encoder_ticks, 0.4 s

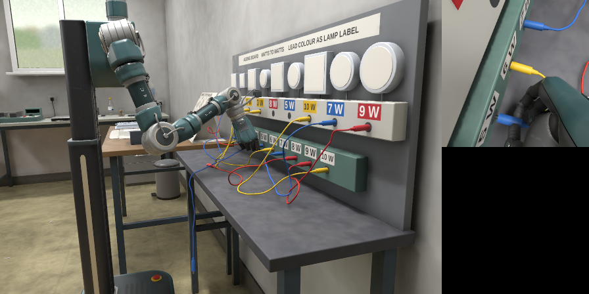R joints 15 13 -23 107 0 -99 127, 535 -108 857, 46 45 -77, 1 -87 -50, 1, tips 17 35 106, 19 57 108, 7 45 63, -10 43 56, -22 42 51. Torso joints 751. Base. Camera 125 -1269 1085, 22 96 -18, 97 -23 -3
2218,2194,1790,3265,2051,923,3493,1,17,35,106,19,57,108,7,45,63,-10,43,56,-22,42,51,751,0,0,2048

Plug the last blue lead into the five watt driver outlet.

2224,2191,1789,3256,2050,926,3492,0,21,55,94,23,38,94,7,45,63,-10,43,56,-22,41,51,751,0,0,2048
